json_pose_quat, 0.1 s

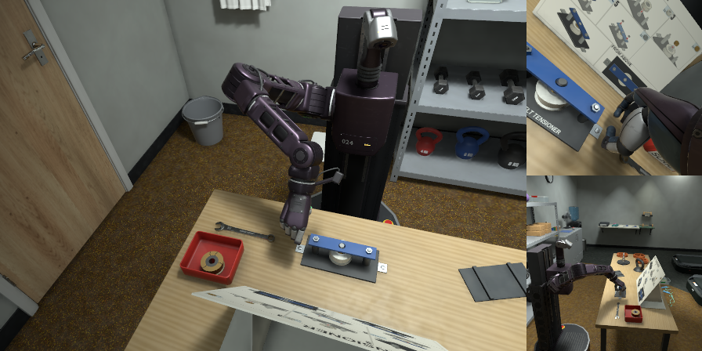R 534 -80 59, 0 0 -100, 100 0 0, 9, tips 15 24 90, 15 55 91, 5 37 61, -8 34 55, -18 33 49. Base. Camera 1013 40 771, -65 -28 -71, -32 95 -8
{"arm": {"position": [0.534, -0.080, 0.059], "rotation": [0.002, 0.706, 0.708, 0.000], "gripper": 0.009, "thumb": [0.015, 0.024, 0.090], "index": [0.015, 0.055, 0.091], "middle": [0.005, 0.037, 0.061], "ring": [-0.008, 0.034, 0.055], "little": [-0.018, 0.033, 0.049]}, "base": [0.000, 0.000, 0.000]}

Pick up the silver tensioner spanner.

{"arm": {"position": [0.533, -0.137, 0.045], "rotation": [0.001, 0.706, 0.708, -0.001], "gripper": 0.007, "thumb": [0.014, 0.024, 0.090], "index": [0.015, 0.054, 0.091], "middle": [0.005, 0.036, 0.061], "little": [-0.017, 0.033, 0.049]}}
